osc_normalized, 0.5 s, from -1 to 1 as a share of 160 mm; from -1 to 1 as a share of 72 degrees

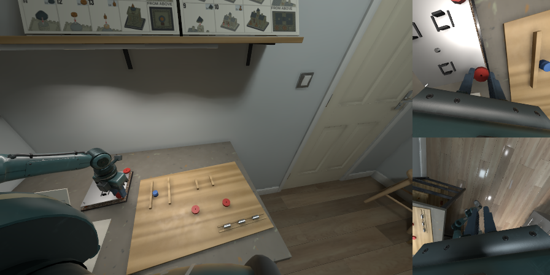R 286 -467 281, 0 -1 -100, -50 -87 1, 12. L 316 501 46, -1 0 -100, 12 -99 0, 31. Base. Camera 112 29 591, 77 27 -58, 33 -94 0

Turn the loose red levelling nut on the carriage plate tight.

[0.000, 0.000, 0.000, 0.000, 0.000, 0.000, 0.78, 0.002, 0.000, -0.001, 0.000, -0.001, 0.680, 0.17, 0.000, 0.000, 0.000]
